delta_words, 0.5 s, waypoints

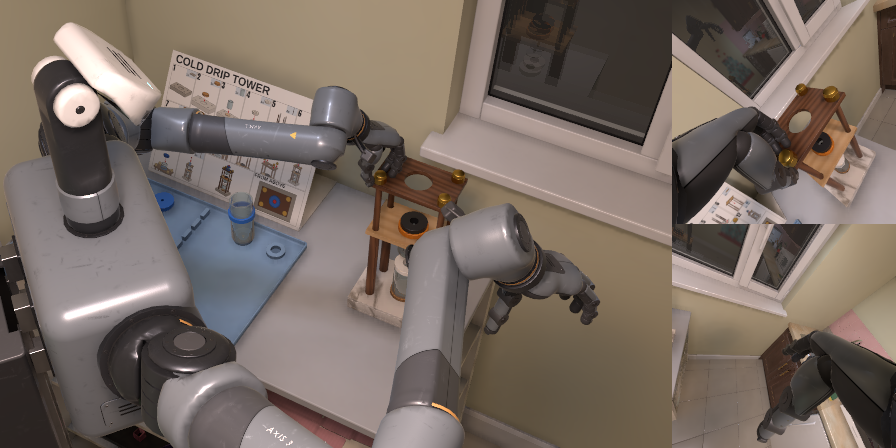R 284 919 733, 0 100 0, 92 0 40, 96, tips 17 -13 122, 29 106 123, 6 107 125, -18 107 121. L 120 1158 1241, 0 100 1, -77 1 -64, 31, tips 17 -23 123, 26 -71 125, 6 -71 125, -13 -40 66. Base. Camera 2315, 2 72 69, 100 -3 0

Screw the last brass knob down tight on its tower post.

R right 0 L up 1 near 2 cw 1 close 14t500494500i500509500m500509500r500500500 B500500500
